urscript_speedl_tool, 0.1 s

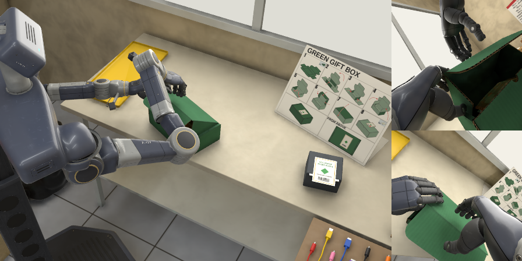R -85 1071 1249, -4 100 -4, 68 6 73, 68, tips 15 5 125, 21 88 125, 4 88 125, -13 89 121, -27 89 109. L -109 1147 1332, 81 58 2, -58 81 -2, 50, tips 15 -20 124, 21 -87 125, 4 -83 125, -12 -78 122, -28 -80 109. Base. Camera 1263, 1 71 71, 100 -2 0

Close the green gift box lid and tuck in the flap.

speedl(in_tool([-0.010, 0.003, -0.001, 0.00, 0.00, 0.00]), a=5) # right
rq_move(73) # right
set_thumb([0.000, 0.000, 0.000]) # right
set_index([0.000, 0.000, 0.000]) # right
set_middle([0.000, 0.000, 0.000]) # right
set_ring([0.000, 0.000, 0.000]) # right
set_little([0.000, 0.000, 0.000]) # right
speedl(in_tool([0.000, 0.000, 0.000, 0.00, 0.00, 0.00]), a=5) # left
rq_move(98) # left
set_thumb([0.000, 0.000, 0.000]) # left
set_index([0.000, 0.000, 0.000]) # left
set_middle([0.000, 0.000, 0.000]) # left
set_ring([0.000, 0.000, 0.000]) # left
set_little([0.000, 0.000, 0.000]) # left
set_base([0.000, 0.000, 0.00])
